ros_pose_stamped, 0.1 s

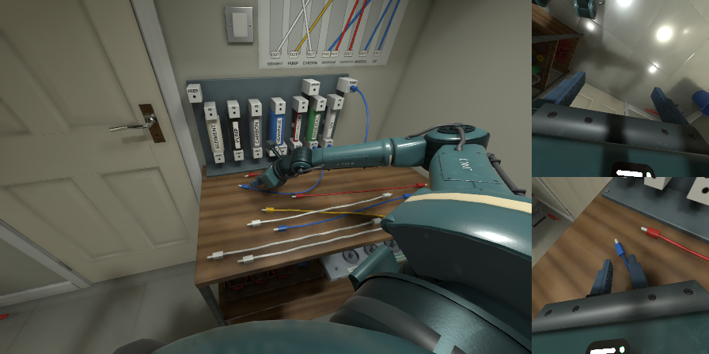R 530 -293 56, 67 33 -66, 44 -90 -1, 27. L 301 378 210, 0 0 -100, 1 100 0, 110. Base. Head -34 38. Camera 101 -48 460, 65 -44 -61, -56 -83 0
right_pose: {position: {x: 0.5295, y: -0.2933, z: 0.0560}, orientation: {x: -0.889, y: -0.203, z: -0.399, w: 0.095}}
right_gripper: {position: 0.0266}
left_pose: {position: {x: 0.3009, y: 0.3785, z: 0.2097}, orientation: {x: 0.004, y: 1.000, z: -0.002, w: 0.001}}
left_gripper: {position: 0.1100}
base: {forward: 0.0000, left: 0.0000, turn_left: 0.000}
head: {pan: -0.592, tilt: 0.662}

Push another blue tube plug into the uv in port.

right_pose: {position: {x: 0.5382, y: -0.2896, z: 0.0510}, orientation: {x: -0.889, y: -0.207, z: -0.398, w: 0.096}}
